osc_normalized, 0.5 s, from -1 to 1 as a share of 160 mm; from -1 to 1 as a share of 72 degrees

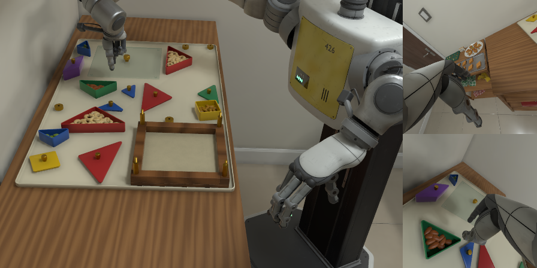R 553 -489 95, 1 -1 -100, -45 -90 0, 13, tips 15 30 134, 16 72 136, 7 47 80, -11 44 71. L 472 422 234, 0 0 -100, -100 0 0, 104, tips 9 10 133, 25 -112 135, 6 -113 135, -11 -113 131. Base. Camera 943 894 810, -39 -72 -57, -90 43 6

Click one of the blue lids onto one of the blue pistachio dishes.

[-0.202, 0.307, -0.212, 0.002, -0.001, -0.150, 0.74, 0.000, 0.000, 0.000, 0.000, 0.000, 0.000, 0.000, 0.000, 0.000, 0.000, 0.000, 0.000, 0.000, 0.002, -0.001, 0.000, 0.000, 0.000, -1.00, 0.000, 0.000, 0.000, 0.000, 0.000, 0.000, 0.000, 0.000, 0.000, 0.000, 0.000, 0.000, 0.000, 0.000, 0.000]
